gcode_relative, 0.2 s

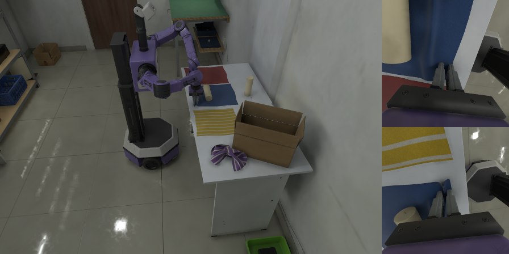R 390 -263 13, 0 0 -100, -100 0 0, 11. L 394 -78 13, 0 0 -100, -100 0 0, 11. Base. Camera 240 -1696 1102, 6 73 -68, 100 -9 -1

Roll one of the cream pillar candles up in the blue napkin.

T1 G91 G1 X-0.2 Y0.8 Z0.0 A0.0 B0.0 C0.0 S8.4
T2 G91 G1 X0.0 Y0.0 Z0.0 A0.1 B-0.1 C-0.4 S8.2
